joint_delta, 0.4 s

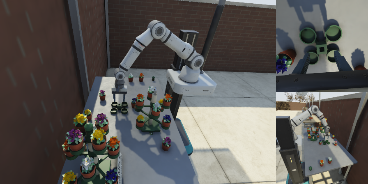R joints 79 53 95 0 32 -78, 174 -562 829, 0 0 -100, -1 -100 0, 60. Torso joints 561. Base. Camera 1070 -534 1506, -83 10 -55, 8 99 7

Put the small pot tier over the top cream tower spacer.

R500545485500470500500 B500500500
